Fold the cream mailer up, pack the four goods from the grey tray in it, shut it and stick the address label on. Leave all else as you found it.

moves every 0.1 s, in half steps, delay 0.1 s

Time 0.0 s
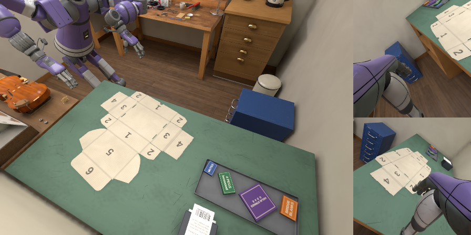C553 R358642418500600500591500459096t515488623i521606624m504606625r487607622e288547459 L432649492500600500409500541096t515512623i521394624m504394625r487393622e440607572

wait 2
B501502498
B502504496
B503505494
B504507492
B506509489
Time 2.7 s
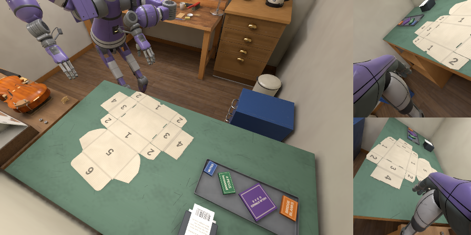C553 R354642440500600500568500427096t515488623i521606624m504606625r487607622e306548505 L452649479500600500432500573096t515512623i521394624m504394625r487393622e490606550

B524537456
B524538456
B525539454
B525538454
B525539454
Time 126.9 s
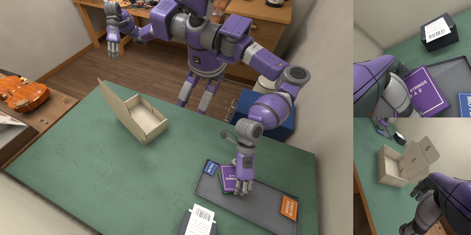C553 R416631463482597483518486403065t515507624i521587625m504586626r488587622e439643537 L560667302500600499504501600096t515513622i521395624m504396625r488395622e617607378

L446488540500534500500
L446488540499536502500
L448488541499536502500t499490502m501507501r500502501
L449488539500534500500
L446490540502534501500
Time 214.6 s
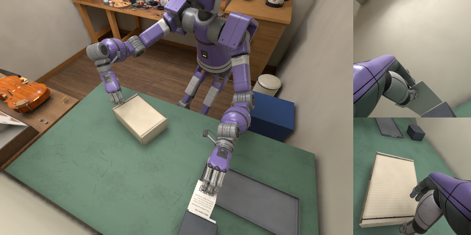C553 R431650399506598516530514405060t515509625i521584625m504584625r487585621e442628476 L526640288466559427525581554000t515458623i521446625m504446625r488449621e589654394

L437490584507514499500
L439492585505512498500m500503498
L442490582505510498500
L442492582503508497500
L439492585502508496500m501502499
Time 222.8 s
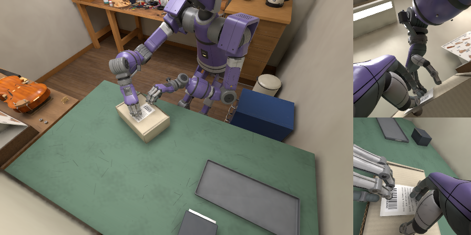C553 R452662389505599510530508405062t515509625i521585626m504587625r488585622e450639473 L468659398439553441538585537020t514471624i521436626m504436625r488435622e579675426

hold
hold
Rm500508504
Rm500507503 L495502496
hold
hold
Rm500506503
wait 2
R494528508513502499500 L514502512
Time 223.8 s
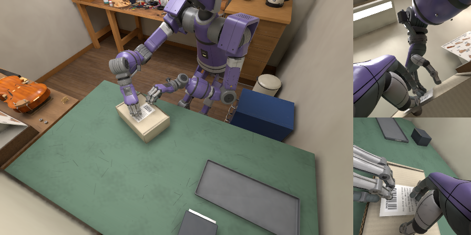C553 R452662389505599510530508405062t515509625i521585626m504586625r488585622e450639473 L468659398439553441538585537020t514471624i521436626m504436625r488435622e578675426

R492520508m500505504 L531504530500502500500e533502509
R491514507513504499500m500504503 L540514538e541502515
R493510506 L536524534e540502519
R497512507 L519538521
R504514512m498500501 L504546506
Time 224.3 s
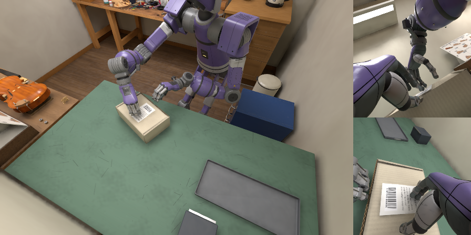C553 R451661390506599513528511405063t515509625i521585626m506589627r488585622e450638473 L476662405439553441538585537020t514471624i521436626m504436625r488435622e586676429

R510514517m498498501e495504513 L497542497
R515514521m499496500 L497532497
R522516526m500494500
R526516530m501493499 L500506500
R529514534
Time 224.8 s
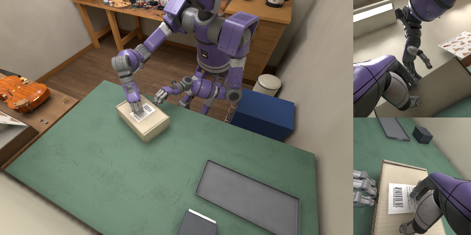C553 R454661394506599513527511405063t515509625i521585626m502589626r488585622e449640476 L475670405439553441538585537020t514471624i521436626m504436625r488435622e589676431

R533514535m502494500
R531512535m502496500
R530510532
R524508525
R516508518
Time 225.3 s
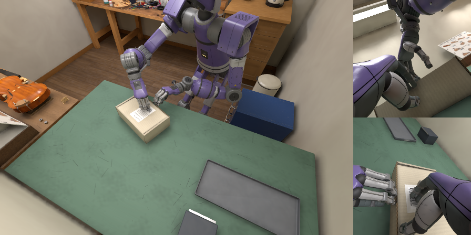C553 R462662401506599515527512405060t515509625i521585626m504582625r488585622e449645482 L475670405439553441538585537020t514471624i521436626m504436625r488435622e589676431

R510506513m500501501
R505506509m500502501
hold
Rm501503501
hold
Rm501503501
Rm501504501
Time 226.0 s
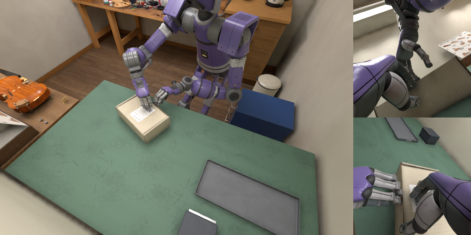C553 R464662403506599515527513405060t515509625i521585626m504583625r488585622e449646483 L475670405439553441538585537020t514471624i521436626m504436625r488435622e589676431

hold
Rm500504501 L502500501
hold
Rm500505502 L502500501
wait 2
Rm500506501
R502500501 L501496503t501506500i500494500m500494500r500494500
R502484501 L506486507t501511500i500488500m500488500r500489500
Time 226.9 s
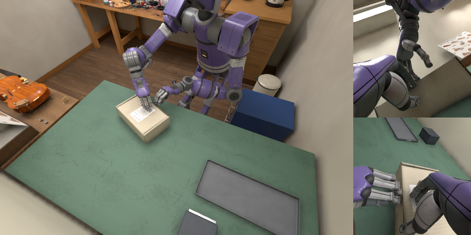C553 R464662404506599515527513405060t515509625i521585626m504583625r488585622e449646483 L476670406439553441538585537020t514471624i521436626m504436625r488435622e589676431

R497470501m500506501 L511472500t500516500i500484500m500484500r500489500
R491464505500502500500m500499500 L515460485501504498500t500516500i500484500m500484500r500484500
R478464512497504501500m500496499 L521450459502508496500e522480446
R461466521495506502500 L529444432504514495500e536462413
R442464530492508503500 L534442412505516493500e547442392
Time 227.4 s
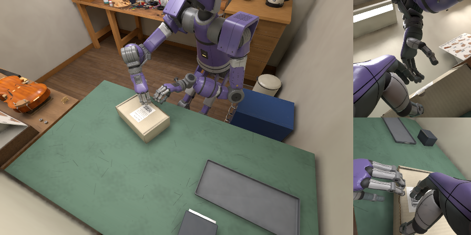C553 R462655405506599515526513404062t515509625i521585626m504587626r488585622e447643482 L479662403438554443540584537058t515490624i521416626m504416625r488417622e592674427

R428464537492512503500 L533448410506518492500e554424392
R420466542491514505500 L533458405506520490500e559406395
R417470543491514505500 L532464396509522489500e565388401
R420474542491512505500 L534468393510520487500e561380415
R422474541491512505500 L532468392510520487500e553376431
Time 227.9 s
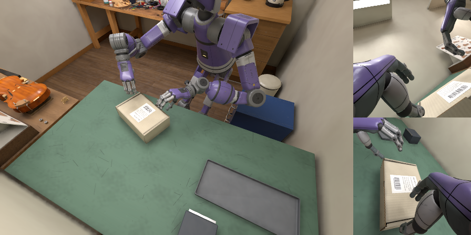C553 R444647414504600507516506401061t515509625i521585626m504585625r488585622e440640493 L487650379434562457553578533062t515492624i521415626m504415625r488414622e606653400

R436482534491510505500 L528476408507518488500e538394451
R448484526494508504500 L523478423506514492500
R466490518497506503500 L517486449505510493500
R484492508 L507494477
hold
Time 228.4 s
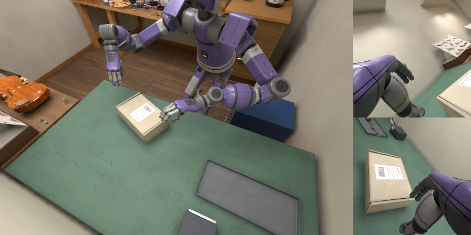C553 R428641422500600500508500400061t515509625i521585626m504585625r488585622e437637502 L494644358435570471564571529062t515492624i521415626m504415625r488414622e615628388

hold
hold
hold
hold
hold
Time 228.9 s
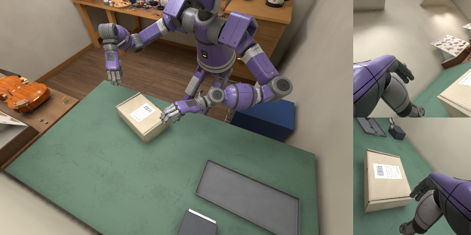C553 R427641422500600500507500400061t515509625i521585626m504585625r488585622e437637503 L494644357436571471565571529062t515492624i521415626m504415625r488414622e615627387

hold
hold
hold
hold
hold
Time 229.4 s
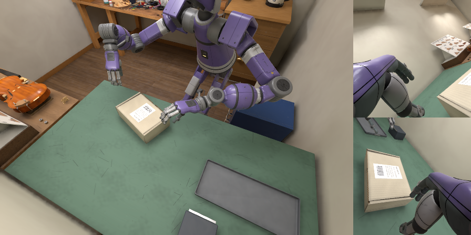C553 R427641422500600500507500400061t515509625i521585626m504585625r488585622e437637503 L494644357436571471565571529062t515492624i521415626m504415625r488414622e615627387

done
